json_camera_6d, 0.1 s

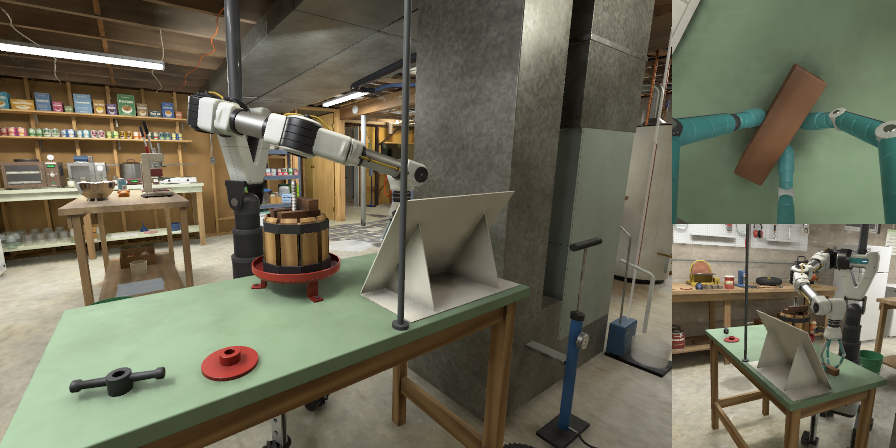R 216 126 1105, 1 98 18, -61 -13 78, 33, tips 0 -26 199, 16 12 197, -18 13 198. Base. Camera 342, -1 -98 -18
{"arm": {"position": [0.216, 0.126, 1.105], "rotation": [-0.793, 0.119, -0.597, -0.609, -0.131, 0.783], "gripper": 0.033, "thumb": [0.000, -0.026, 0.199], "index": [0.016, 0.012, 0.197], "middle": [-0.018, 0.013, 0.198]}, "base": [0.000, 0.000, 0.000]}

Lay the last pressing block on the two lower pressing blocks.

{"arm": {"position": [0.216, 0.122, 1.104], "rotation": [-0.793, 0.119, -0.597, -0.609, -0.131, 0.783], "gripper": 0.015, "thumb": [0.000, -0.011, 0.195], "index": [0.009, 0.003, 0.195], "middle": [-0.008, 0.002, 0.194]}, "base": [0.000, 0.000, 0.000]}
